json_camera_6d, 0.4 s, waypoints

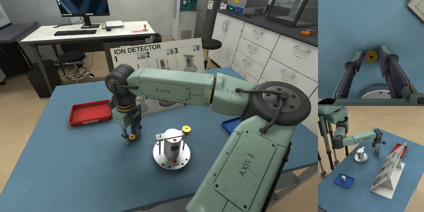R -104 114 593, 0 77 64, 58 -53 62, 36. Base. Head -9 40. Camera 490, 0 -77 -64
{"arm": {"position": [-0.104, 0.114, 0.593], "rotation": [-0.816, -0.370, 0.445, 0.579, -0.526, 0.623], "gripper": 0.036}, "base": [0.000, 0.000, 0.000], "head": [-0.151, 0.699]}

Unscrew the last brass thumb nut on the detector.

{"arm": {"position": [-0.104, 0.087, 0.570], "rotation": [-0.715, -0.448, 0.537, 0.699, -0.461, 0.547], "gripper": 0.036}, "base": [0.000, 0.000, 0.000], "head": [-0.149, 0.699]}
